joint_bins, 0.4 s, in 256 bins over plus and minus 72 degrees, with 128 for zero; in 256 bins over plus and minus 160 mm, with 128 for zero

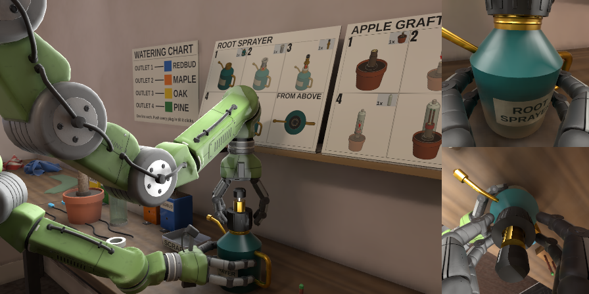R joints -9 30 13 74 112 157 166, 589 -120 165, 0 0 -100, 70 -71 0, 59, tips 18 -37 147, 18 38 146, -18 37 147, -18 -38 146. L joints -41 6 8 53 46 32 33, 586 -117 55, 94 -32 -11, -32 -95 0, 94, tips 19 55 147, 18 -55 147, -18 -55 147, -18 55 147. Torso joints 775. Base. Camera -22 -715 455, 67 73 -15, 73 -68 0

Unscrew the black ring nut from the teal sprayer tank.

128 129 127 128 128 129 136 70 128 139 128 128 117 128 128 118 128 128 139 128 128 128 128 128 128 128 128 160 128 128 128 128 128 128 128 128 128 128 128 128 128 128 128 128
